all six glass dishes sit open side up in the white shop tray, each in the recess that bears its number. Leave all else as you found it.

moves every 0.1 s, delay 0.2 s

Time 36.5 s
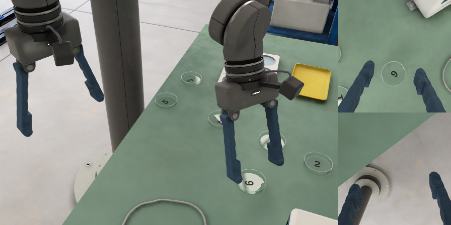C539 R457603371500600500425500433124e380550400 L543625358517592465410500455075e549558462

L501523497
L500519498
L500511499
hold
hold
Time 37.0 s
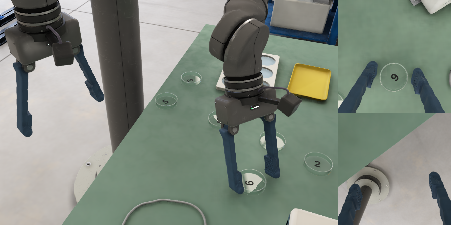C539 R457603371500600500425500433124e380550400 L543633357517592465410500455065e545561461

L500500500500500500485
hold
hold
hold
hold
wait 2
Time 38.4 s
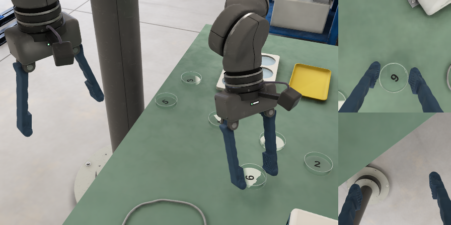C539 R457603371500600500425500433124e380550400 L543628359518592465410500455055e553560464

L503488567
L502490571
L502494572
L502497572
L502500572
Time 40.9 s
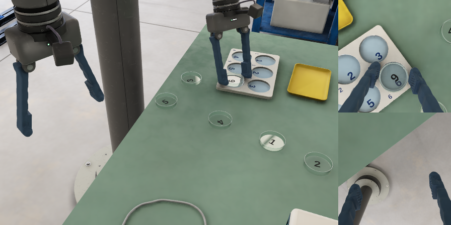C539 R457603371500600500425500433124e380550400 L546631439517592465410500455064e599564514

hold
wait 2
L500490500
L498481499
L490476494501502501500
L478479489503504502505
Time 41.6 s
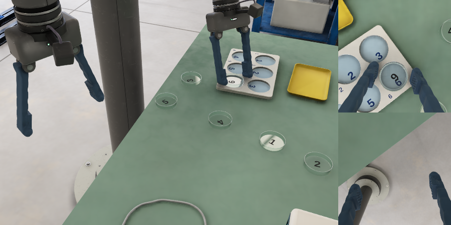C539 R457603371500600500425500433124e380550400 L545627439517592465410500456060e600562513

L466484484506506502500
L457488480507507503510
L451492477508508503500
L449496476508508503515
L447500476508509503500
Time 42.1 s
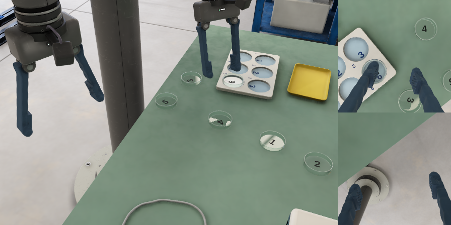C539 R457603371500600500425500433124e380550400 L529621431511595472407500464060e593557498

L447505477507509503500
L449508479507509503500
L453511481507508503500
L462513485507507502500
L472514489505506502500
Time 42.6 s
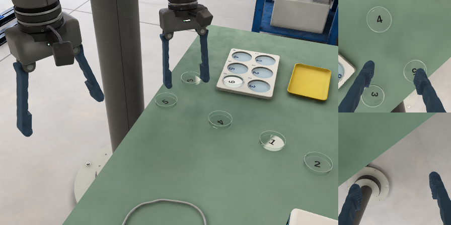C539 R457603371500600500425500433124e380550400 L508624422504598483403500476075e577557479

L484510494503504501500
hold
L498502499
hold
hold
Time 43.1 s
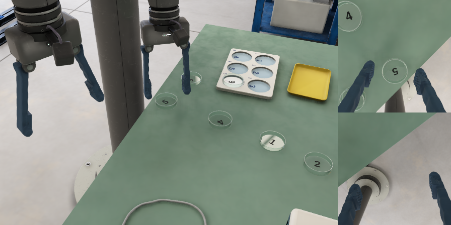C539 R457603371500600500425500433124e380550400 L502627420503599487402500481075e570559474

L499508500500500500495
L499515501500500500487
L499519501e497516504
L499515500
hold
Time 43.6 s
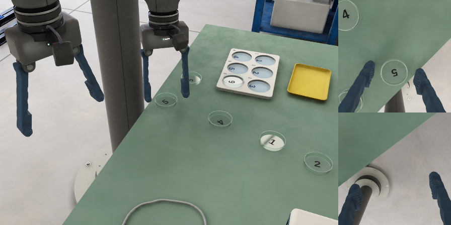C539 R457603371500600500425500433124e380550400 L502631420503599487402500481062e570562475

L500503500
hold
L500501501500500500489
hold
L500500500
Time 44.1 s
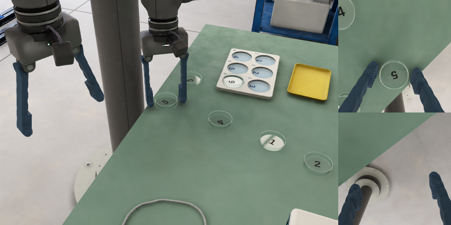C539 R457603371500600500425500433124e380550400 L502634420503599486402500481062e569565475

hold
hold
hold
hold
L500500500500500500496
hold
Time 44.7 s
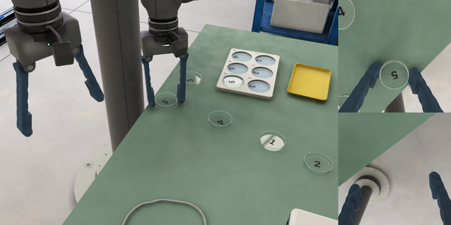C539 R457603371500600500425500433124e380550400 L502634420503599486402500481054e569564475

hold
L500492500
L502483501
L510478507
L520478514
L532482523
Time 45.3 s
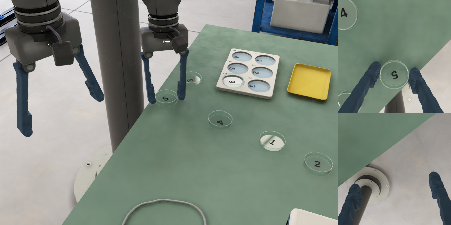C539 R457603371500600500425500433124e380550400 L503629421503599486402500481054e571561475

L540484529e538489532
L545488533e541493539
L547490535
L548495536
L549498536
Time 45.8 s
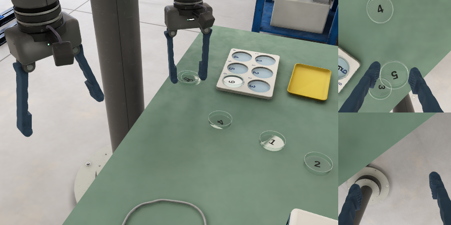C539 R457603371500600500425500433124e380550400 L519623433502599486402500481054e587557489

L549502536
L548505535
L546508534e524505557
L542510531
L535512526
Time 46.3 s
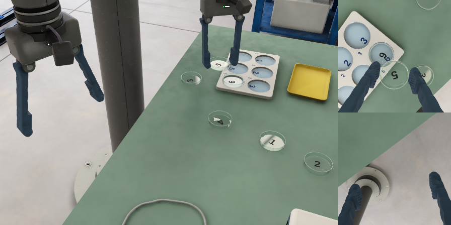C539 R457603371500600500425500433124e380550400 L541624449502599486402500481054e601556512

L526512519
L515509511
hold
hold
hold
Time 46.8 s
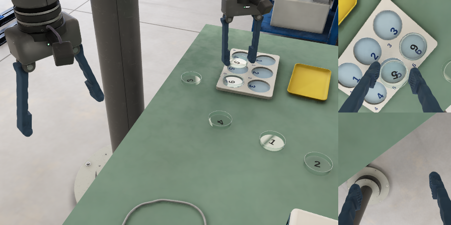C539 R457603371500600500425500433124e380550400 L550627455503599486402500481054e604558526

L500506500
L500511501
L500513501
L501510500499500500510
L500505500500499500506
hold
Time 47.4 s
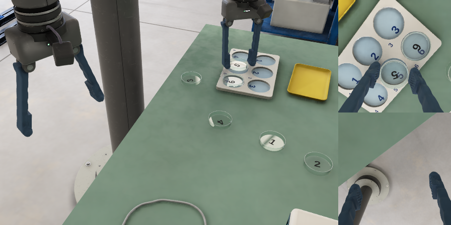C539 R457603371500600500425500433124e380550400 L550631456503599487402500481054e604560526

L500500500500500500500
hold
hold
hold
hold
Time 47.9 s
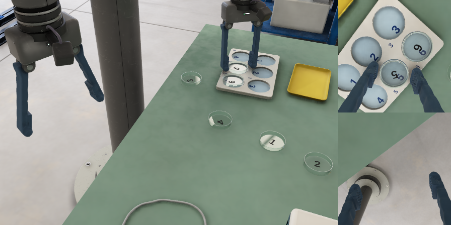C539 R457603371500600500425500433124e380550400 L550632456503599486402500481060e604560527

L500491500
L499482497
L496476486
L491478473500500500505
L486482458
L482486447500500500510
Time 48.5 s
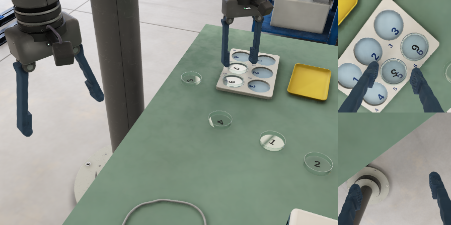C539 R457603371500600500425500433124e380550400 L549625452503599486402500480060e604557522

L479490440
L479495437500500500505
L478500436
L478504436
L479508439
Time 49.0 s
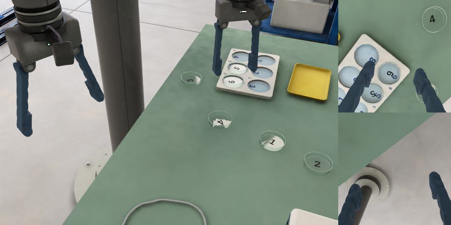C539 R457603371500600500425500433124e380550400 L541621427503599487402500480075e594555498

L481512444
L485515454
L489515466
L494511480
L497506491
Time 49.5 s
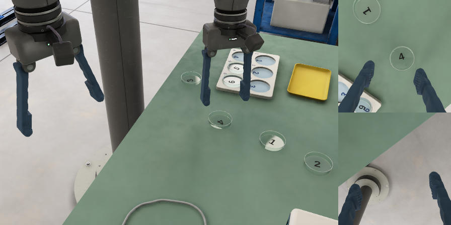C539 R457603371500600500425500433124e380550400 L533625406503599488402500480075e579558481

hold
hold
hold
L500509500500500500495e499509502
L501516500500500500487
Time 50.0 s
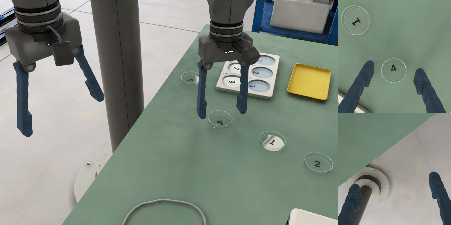C539 R457603371500600500425500433124e380550400 L532627402503599486402500480075e578559480

L501519500
L500515500
L500509500
hold
hold
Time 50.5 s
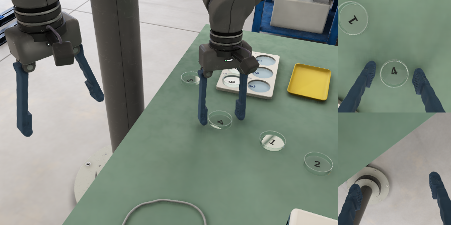C539 R457603371500600500425500433124e380550400 L532633402503599487402500480062e576564481

L500500500500500500489
hold
hold
hold
L500500500500500500496
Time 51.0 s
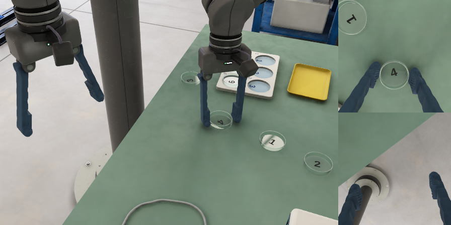C539 R457603371500600500425500433124e380550400 L532634402503599487402500480054e576564481

hold
hold
L500491500
L500483502
L504478511
L508480524
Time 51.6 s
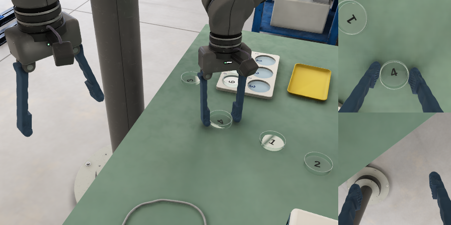C539 R457603371500600500425500433124e380550400 L532630403503599486402500480054e577563481

L514483538
L516485549
L518488555
L519490558
L520493559
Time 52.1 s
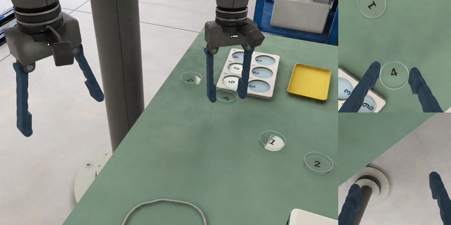C539 R457603371500600500425500433124e380550400 L538623421503599485402500480054e589558492

L520496560
L520500560
L520503560e523500555
L520505559e520502557
L519506559
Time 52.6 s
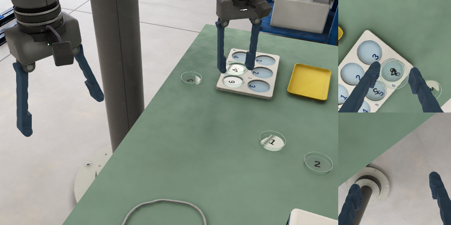C539 R457603371500600500425500433124e380550400 L547622446503599486402500480054e601555514

L518508557
L517510552
L514511542
L511511531
L506507518
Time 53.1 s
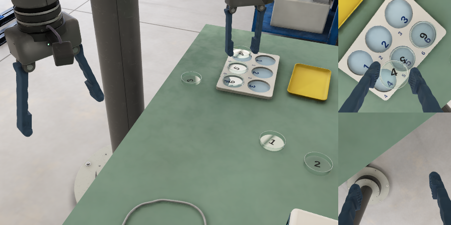C539 R457603371500600500425500433124e380550400 L554626466503599486402500480054e607555538

L503504509
hold
hold
hold
L500506500
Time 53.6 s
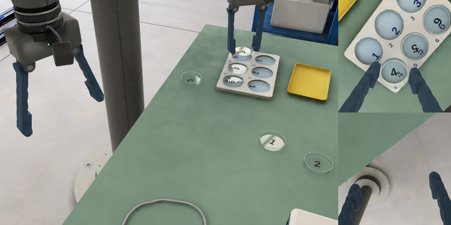C539 R457603371500600500425500433124e380550400 L555627471503599487402500480054e607555544

L500511500
L500513500
L500510500500500500510
L500506500499500500506
hold
hold
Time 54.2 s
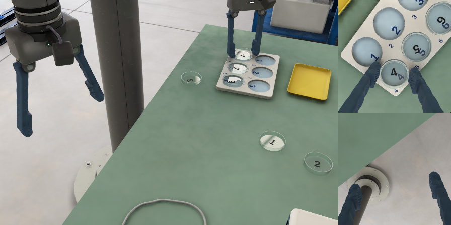C539 R457603371500600500425500433124e380550400 L556631471503599487402500480054e607558544

L500500500500500500500
hold
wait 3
L500490500
L498481498
L488475491
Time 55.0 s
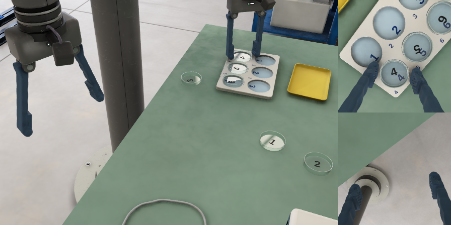C539 R457603371500600500425500433124e380550400 L555631471503599486402500480060e607557544

L476477483500500500505
L462482473
L453488466501500500510
L447494461
L444499459500500500505
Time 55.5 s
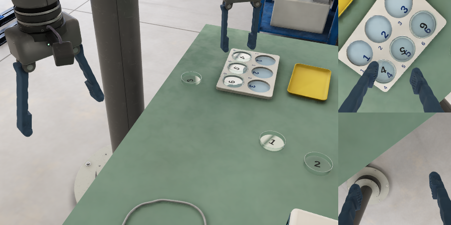C539 R457603371500600500425500433124e380550400 L547623465503599486402500480070e605555528

L446505461
L449510464
L459514470e470514454
L469515478e476516469
L482511487
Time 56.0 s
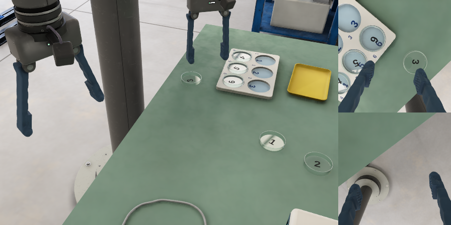C539 R457603371500600500425500433124e380550400 L524624448503599487402501480075e593558498

hold
hold
hold
hold
L500509500500500500495
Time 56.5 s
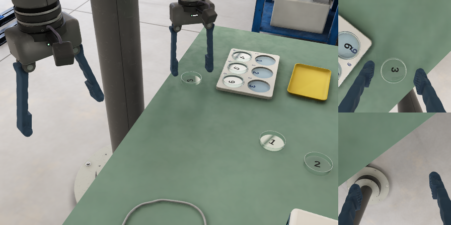C539 R457603371500600500425500433124e380550400 L518627444503599486402500480075e589561493

L500516500500500500487
L500519501
L500515500
hold
L500504500
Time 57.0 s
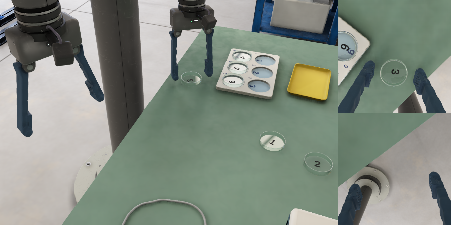C539 R457603371500600500425500433124e380550400 L518632444503599487402500480062e588565494

L500501500
L500500500500500500489
hold
hold
L500500500
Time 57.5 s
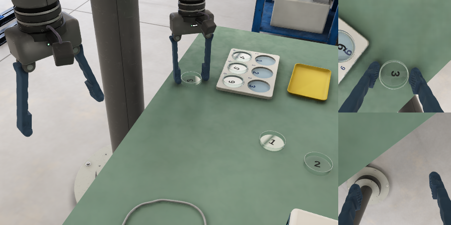C539 R457603371500600500425500433124e380550400 L518634444503599486402500480054e588565495

L500500500500500500496
hold
hold
L500491500
L503483500
L514477497500498500500
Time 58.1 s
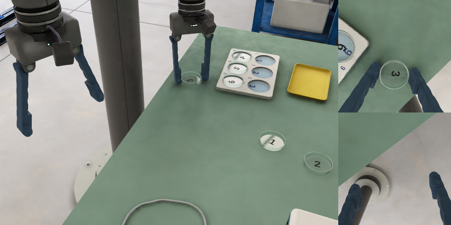C539 R457603371500600500425500433124e380550400 L518632444503599486402500480054e588565495

L527477494500495500500
L543481491501492500500
L554485489500491500500e521488529
L561490487500490500500e520493533
L564496487500490500500
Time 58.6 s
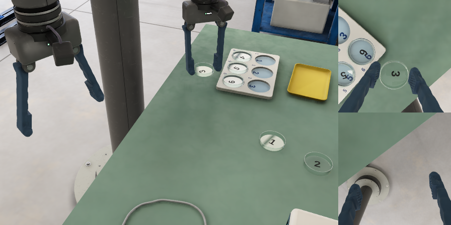C539 R457603371500600500425500433124e380550400 L530624441504599487404500473054e595557500

L562502487500490499500
L557507488500490499500
L547511490500491499500
L535512492499493500500
L521509496499495499500
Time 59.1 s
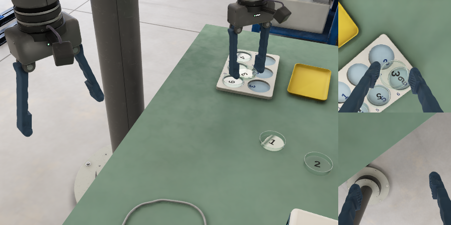C539 R457603371500600500425500433124e380550400 L555625436505599488409500459054e600557512

L509505498
hold
L501501500500500500500
hold
hold
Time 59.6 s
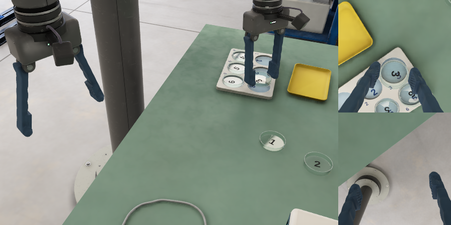C539 R457603371500600500425500433124e380550400 L561628435507599487411500455054e601558514

L500506500
L500511500
L500513500
L500510500500500500510
L500505500500500500506
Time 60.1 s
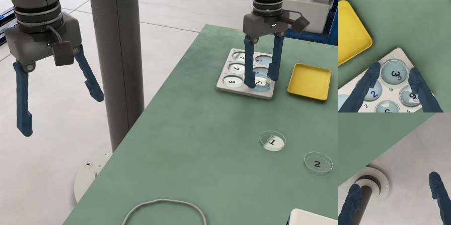C539 R457603371500600500425500433124e380550400 L561631435506599488410500455054e600560514

hold
hold
hold
hold
hold
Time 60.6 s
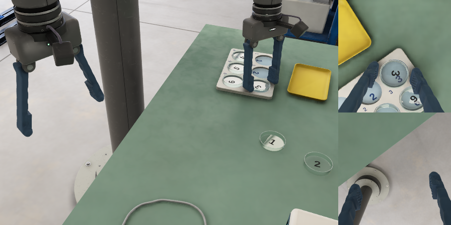C539 R457603371500600500425500433124e380550400 L561632435506599488410500455060e600560514

hold
L500490500
L500481498
L499476488
L499479475500500500505
L498483460
L497486450500500500510
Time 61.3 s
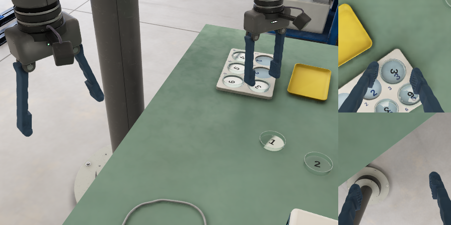C539 R457603371500600500425500433124e380550400 L561625432506599487410500455060e600557511

L496491444
L496495442500500500506
L496500441
L497504441
L497508443
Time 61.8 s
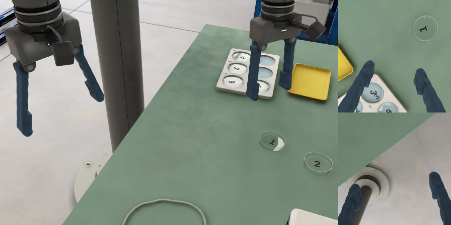C539 R457603371500600500425500433124e380550400 L559622408506599489411500455076e590555492

L497511447
L497514457
L498514468498500499500
L500511481
hold
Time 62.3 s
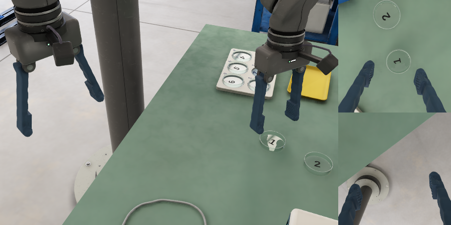C539 R457603371500600500425500433124e380550400 L558626387505599489411500455076e574557476

hold
hold
hold
L501509500500500500494
L502516500500500500486
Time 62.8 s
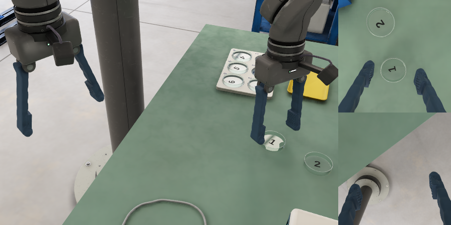C539 R457603371500600500425500433124e380550400 L558627385506599488410500455076e572558475

L501519500
L500515499
hold
L500504500
hold
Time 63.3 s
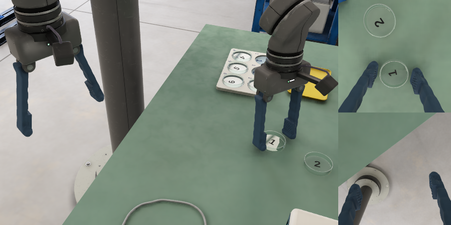C539 R457603371500600500425500433124e380550400 L558634385506599488411500455062e570561475

L500500500500500500489
L500500500
hold
hold
L500500500500500500496
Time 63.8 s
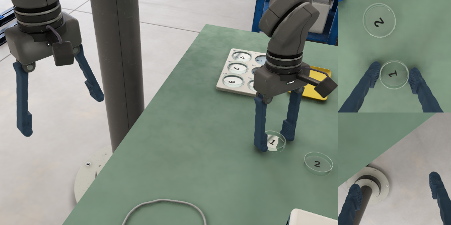C539 R457603371500600500425500433124e380550400 L558634385506599488410500455054e571561475

hold
hold
L500491500
L500483502
L502478514
L505481529
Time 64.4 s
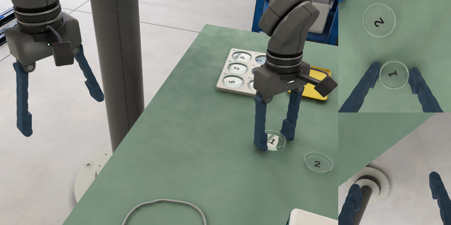C539 R457603371500600500425500433124e380550400 L558630386506599487410500455054e571560475

L508483545
L510485557
L511487565
L511490569
L511494570
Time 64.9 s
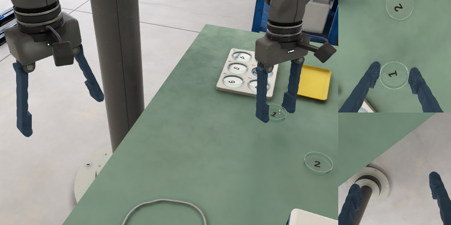C539 R457603371500600500425500433124e380550400 L562623407507599486410500455054e588557490

L511497570
L511500570
L511502570
L511504570
L511506570
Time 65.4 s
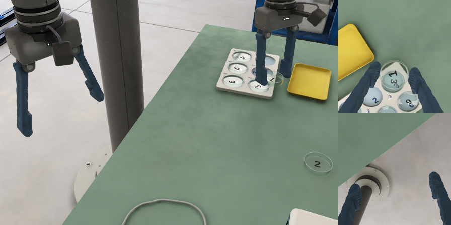C539 R457603371500600500425500433124e380550400 L567622436507599487410500456054e602555515

L510509567
L509510561
L507511550
L506510537
L503508522
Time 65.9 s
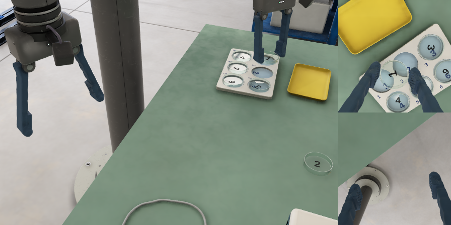C539 R457603371500600500425500433124e380550400 L571625460506599487411500455054e607554541

hold
hold
hold
hold
L500506500
L500511501
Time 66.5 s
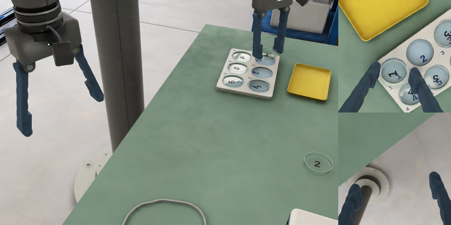C539 R457603371500600500425500433124e380550400 L571627466506599488410500455054e608554547

L500513501
L500510500499500500510
L500506500500500500506
hold
hold
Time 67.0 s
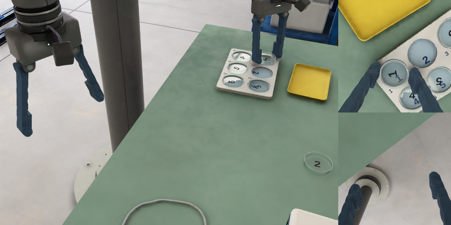C539 R457603371500600500425500433124e380550400 L571632466506599488411500455054e607556547

hold
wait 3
L500490500
L500481498499500500500
L501478487498499499500
L502482473497498498505
